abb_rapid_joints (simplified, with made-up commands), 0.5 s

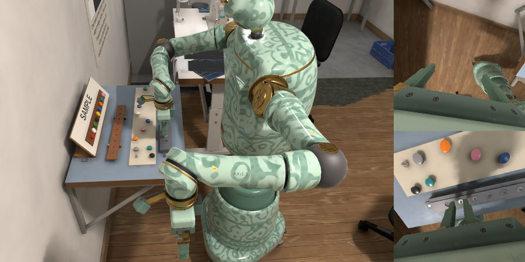R joints 82 16 -88 108 111 -112 130, 385 -13 902, -1 0 -100, -3 -100 0, 18. L joints 31 101 -20 100 137 -111 43, 364 546 1056, 0 0 -100, 0 -100 0, 110. Torso joints 315. Base. Camera 400 966 1712, -11 -76 -64, -99 12 3
T_ROB_R: MoveAbsJ [81.7,16.3,-88.5,108.3,111.3,-112.5,130.3], v10, fine, tool0;
T_ROB_R: g_MoveTo 18.4;
T_ROB_L: MoveAbsJ [30.7,101.4,-19.8,100.4,137.2,-111.4,42.7], v10, fine, tool0;
T_ROB_L: g_MoveTo 110.0;
Set_torso [314.7];
Set_base [0.0,0.0,0.0];

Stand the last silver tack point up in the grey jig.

T_ROB_R: MoveAbsJ [81.4,-0.8,-83.7,74.8,109.4,-112.4,113.2], v300, fine, tool0;
T_ROB_L: MoveAbsJ [30.6,101.3,-19.8,100.3,137.2,-111.4,42.7], v10, fine, tool0;
Set_base [0.0,-0.1,0.0];
